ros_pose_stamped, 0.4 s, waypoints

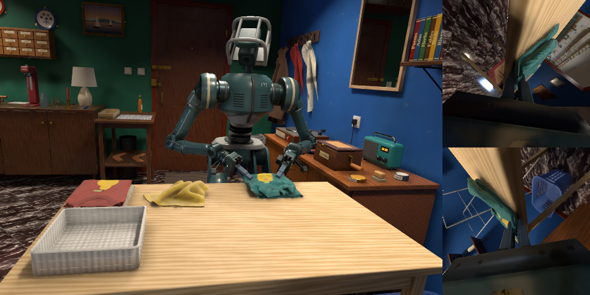R 396 -60 816, 67 62 -41, -52 0 -85, 7. L 394 71 822, 66 -62 -42, 54 0 84, 8. Base. Camera 1533 -399 1229, -96 18 -23, 17 98 5
right_pose: {position: {x: 0.3963, y: -0.0604, z: 0.8158}, orientation: {x: -0.696, y: 0.469, z: -0.125, w: 0.529}}
right_gripper: {position: 0.0073}
left_pose: {position: {x: 0.3944, y: 0.0713, z: 0.8219}, orientation: {x: 0.696, y: 0.476, z: 0.119, w: 0.524}}
left_gripper: {position: 0.0084}
base: {forward: 0.0000, left: 0.0000, turn_left: 0.000}

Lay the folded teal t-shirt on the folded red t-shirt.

right_pose: {position: {x: 0.4522, y: -0.0596, z: 0.9569}, orientation: {x: -0.708, y: 0.568, z: 0.018, w: 0.419}}
right_gripper: {position: 0.0042}
left_pose: {position: {x: 0.4514, y: 0.0727, z: 0.9599}, orientation: {x: 0.705, y: 0.572, z: -0.022, w: 0.418}}
left_gripper: {position: 0.0076}
base: {forward: 0.0002, left: 0.0000, turn_left: 0.000}
